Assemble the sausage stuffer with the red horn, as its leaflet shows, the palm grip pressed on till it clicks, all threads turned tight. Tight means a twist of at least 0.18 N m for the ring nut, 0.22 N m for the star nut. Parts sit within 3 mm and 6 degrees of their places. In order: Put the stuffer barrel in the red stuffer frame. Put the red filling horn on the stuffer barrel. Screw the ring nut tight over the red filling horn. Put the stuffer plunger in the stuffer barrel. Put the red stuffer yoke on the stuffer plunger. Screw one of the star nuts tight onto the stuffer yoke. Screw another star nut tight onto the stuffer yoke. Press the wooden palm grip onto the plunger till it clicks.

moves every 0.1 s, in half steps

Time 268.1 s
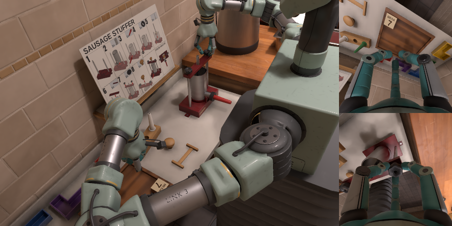C543 R527667532499600500600501500030t500477647i520512647m480511648e597619521 L455668375493599513534515407017t500517646i514491646m486492646e456623298

Rt500503498i495497497m506497496
R501498498t500511494i485491491m516491490
Rt500516490i479487486m522487485
Rt500512493i484490490m517490490
R501494498502504501500t500512494
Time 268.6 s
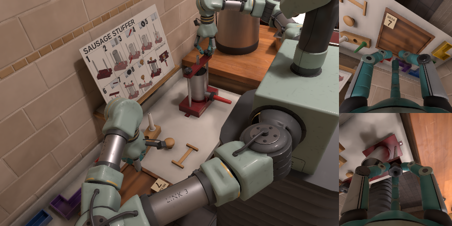C543 R527667532499600500600501500028t500478645i519511646m481510646e597619521 L455668375493599513534515407017t500517646i514491646m486492646e456623298

R501494498500518500500t500514494i482489490m519490490
R501494498500538500500t500516493i479488488m521489488
R501494498500568500500t500518491i477487485m523487485
R501494498500596500500
R501494498500620500500t500515493i479488488m521488488
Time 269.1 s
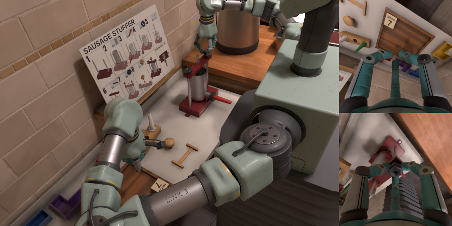C543 R527667532499600500591500459027t500478645i519511645m482510645e597618521 L455668375493599513534515407017t500517646i514491646m486492646e456623298

R503494499500634500500t500514493i481489489m519489489
R503494499500642500500t500511495i484491492m516491492
R503494499500646500500t500513494i482490490m518490490
R503494499500646500500t500516493i479488488m521488488e496476499
R503494499500646500500t500518491i477487485m523487485
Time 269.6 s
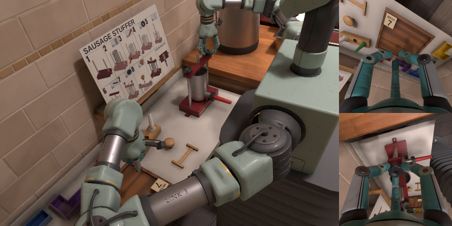C543 R527667532500600500510500400027t500478645i519511646m481510646e597614521 L455668375493599513534515407017t500517646i514491646m486492646e456623298

R503494499500646500500
R502494497499646502500
R502494497499646502500m523487486
R502494497499646502500
R502494497498646499500e489472498
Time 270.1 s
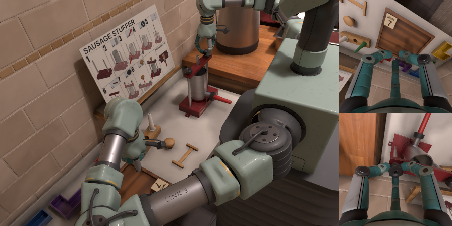C543 R527667533499600500417499444027t500478645i519511645m482510646e598610521 L455668375493599513534515407017t500517646i514491646m486492646e456623298

R502494497498646499500
R502494497498646499500
R502494497499646502500
R502494497499646502500
R502494497500646500500
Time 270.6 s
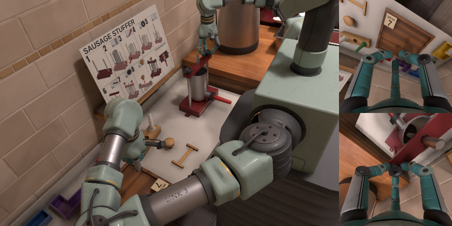C543 R527667533499600500412499547027t500478645i519511645m482510645e598605520 L455668375493599513534515407017t500517646i514491646m486492646e456623298

R501494496500648500500
R501494496500648500500
R501494496499646502500
R499494497499646502500
R499494497499646502500e489470495
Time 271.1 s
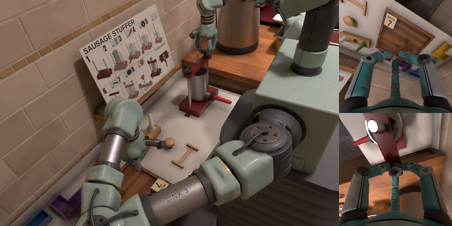C543 R527667533499600500500500600027t500478645i519511645m482510645e597600519 L455668375493599513534515407017t500517646i514491646m486492646e456623298

R499494497500644500500
R501494498500626500500
R501494498500600500500
R501494498500562500500
R501494498500530500500
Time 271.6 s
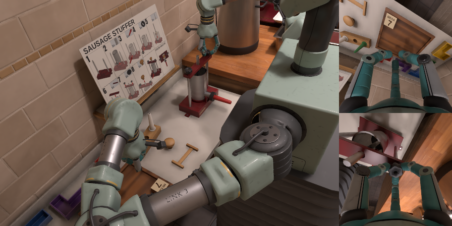C543 R527667532500600500569500572027t500478645i519511645m482510646e596595518 L455668375493599513534515407017t500517646i514491646m486492646e456623298

hold
hold
hold
R501494498502494501500t500509496i488493494m512493494
R501494498502486501500t500499500i499500500m501500500
R501494498500474500500t500499500i501501500m499501500
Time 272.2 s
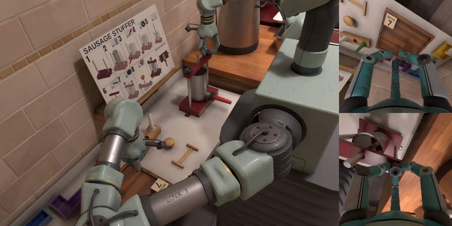C543 R527667532499600500569500572029t500477645i519511646m480510646e596595518 L455668375493599513534515407017t500517646i514491646m486492646e456623298

R501494498500458500500t500498500i502501500m498501500
R501496498500432500500t500497500i503501500m498502500
R501498498500406500500t500497500i503501500
R502498497500382500500t500499500m500502499
R502498497502368501500t500499500i502501500m498502500
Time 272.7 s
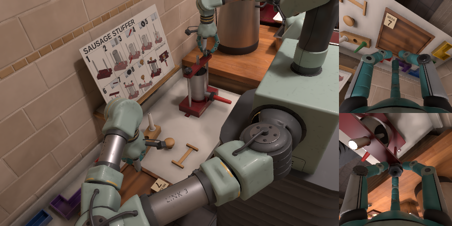C543 R527667532499600500523500597036t500474645i523513646m477512646e597598519 L455668375493599513534515407017t500517646i514491646m486492646e456623298

R504498498502358501500t500498500i503501500m497502500
R504498498503356499500t500497501
R503498499501354498500i502501501
R501498498501356498500t500498501
R501498498500356500500
